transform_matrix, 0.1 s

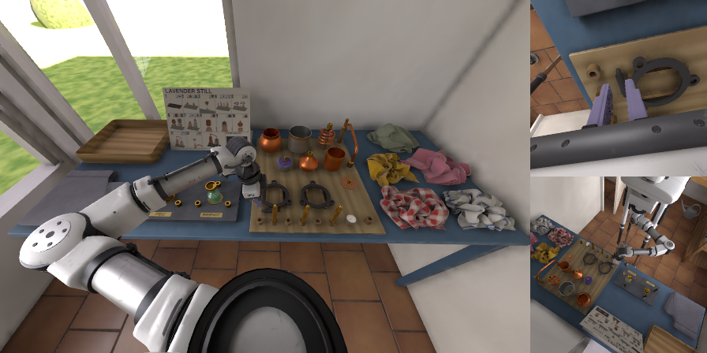R 610 33 88, 1 -18 -98, 100 4 0, 20. Base. Camera 250 2 604, 68 2 -74, 3 -100 0
matrix: -0.044 0.999 0.005 0.610 0.982 0.044 -0.185 0.033 -0.185 -0.003 -0.983 0.088; gripper: 0.020
base: 0.000 0.000 0.000

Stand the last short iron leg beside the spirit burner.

matrix: -0.044 0.999 0.007 0.610 0.982 0.045 -0.183 0.033 -0.183 -0.001 -0.983 0.074
